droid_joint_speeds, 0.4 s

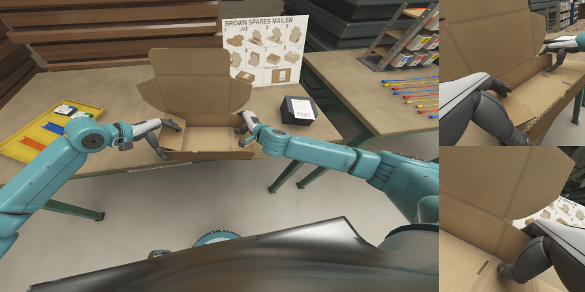R joints 44 48 -65 115 -10 -52 99, 553 -161 844, 45 33 -83, 89 -18 41, 30, tips 18 27 123, 21 71 126, 4 72 126. L joints 43 44 -42 115 63 -55 29, 478 98 894, -12 -46 -88, -88 45 -11, 96, tips 15 13 123, 21 -106 124, 4 -107 125. Torso joints 268. Base. Head -10 56. Camera 154 -13 1310, 55 -10 -83, -18 -98 0

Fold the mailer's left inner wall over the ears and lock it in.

[0.05, -0.04, 0.03, 0.07, 0.04, -0.23, 0.01, 0.55, 0.000, -0.003, 0.000, 0.000, 0.012, 0.000, 0.000, 0.008, 0.000, 0.00, 0.00, 0.00, 0.00, 0.00, 0.00, 0.00, 0.00, 0.000, 0.000, 0.000, 0.000, 0.000, 0.000, 0.000, 0.000, 0.000, 0.000, 0.000, 0.000, 0.000, 0.00, 0.00]
